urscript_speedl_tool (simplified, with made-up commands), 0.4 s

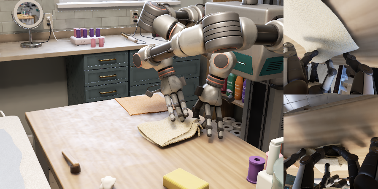R 200 487 1124, -31 95 -7, 36 4 -93, 7, tips 0 -14 144, 23 101 131, 0 11 146, -23 101 131. L 148 472 1161, 35 87 -35, 18 31 93, 68, tips 0 44 145, 23 -98 133, 0 -42 147, -23 -98 133. Base. Camera 506, 0 32 95, 100 -1 0

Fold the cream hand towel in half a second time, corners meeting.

right: speedl(in_tool([0.000, 0.000, 0.000, 0.00, 0.00, 0.00]), a=5)
right: rq_move(240)
right: set_thumb([0.000, 0.000, 0.000])
right: set_index([0.000, 0.000, 0.000])
right: set_middle([0.000, 0.000, 0.000])
right: set_ring([0.000, 0.000, 0.000])
left: speedl(in_tool([0.008, 0.019, -0.010, 0.00, 0.00, 0.00]), a=5)
left: rq_move(110)
left: set_thumb([0.000, 0.000, 0.000])
left: set_index([0.000, 0.000, 0.000])
left: set_middle([0.000, 0.000, 0.000])
left: set_ring([0.000, 0.000, 0.000])
set_base([0.000, 0.000, 0.000])
